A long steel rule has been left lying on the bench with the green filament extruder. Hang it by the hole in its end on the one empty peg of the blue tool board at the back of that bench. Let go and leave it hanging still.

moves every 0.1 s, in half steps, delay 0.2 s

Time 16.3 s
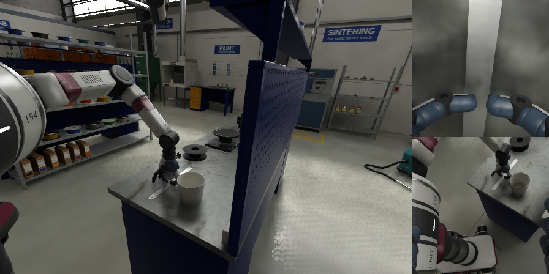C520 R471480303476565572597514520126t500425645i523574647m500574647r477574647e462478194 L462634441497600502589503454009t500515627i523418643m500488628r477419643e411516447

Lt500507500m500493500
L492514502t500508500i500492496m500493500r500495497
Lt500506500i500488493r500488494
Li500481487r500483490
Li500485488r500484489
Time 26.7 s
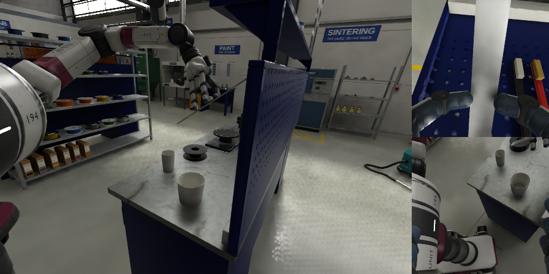C520 R471480303476565572597514520126t500425645i523574647m500574647r477574647e462478194 L509524405550582472550500587019t500522629i523413641m500485632r477412640e402481438

L501494498
L505492496t500491495m500516490
L507492496
L509496494
L509498494
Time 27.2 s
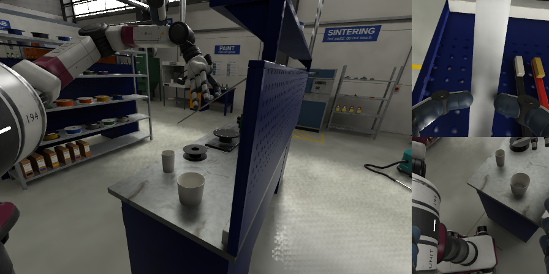C520 R471480303476565572597514520126t500425645i523574647m500574647r477574647e462478194 L509523405550582472550500587019t500522629i523413641m500485632r477412640e402480437

L507500496
L504504499
L502506499
L502506499
L502504499
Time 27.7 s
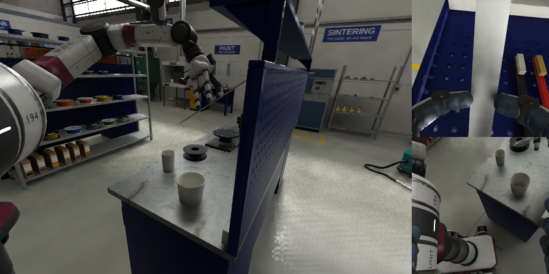C520 R471480303476565572597514520126t500425645i523574647m500574647r477574647e462478194 L511523404550582472550500587019t500522629i523413641m500485632r477412640e404480436

L500504500
hold
L500502500
hold
hold
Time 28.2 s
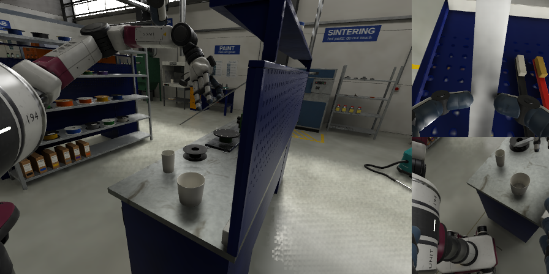C520 R471480303476565572597514520126t500425645i523574647m500574647r477574647e462478194 L511524403550582472550500587019t500522629i523413641m500485632r477412640e405480436

hold
L503508497496500493500
L509518495492500486500
L513522494489500482500
L517524493488502478500
L520524490487502476500
